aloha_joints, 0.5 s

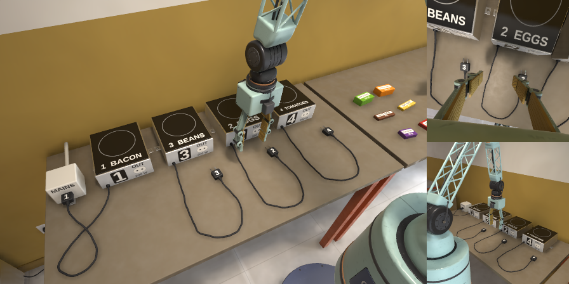R joints 77 37 130 6 12 2, 169 -563 126, 2 -1 -100, -100 -9 -2, 92. Torso joints 243. Base. Camera 549 -22 798, -27 -64 -72, -91 40 -2
[1.341, 0.645, 2.273, 0.099, 0.210, 0.039, 0.52, 0.243, 0.000, 0.000, 0.000]

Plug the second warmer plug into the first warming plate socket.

[1.509, 0.684, 2.324, 0.008, 0.134, -0.055, 0.52, 0.243, 0.000, 0.000, 0.000]
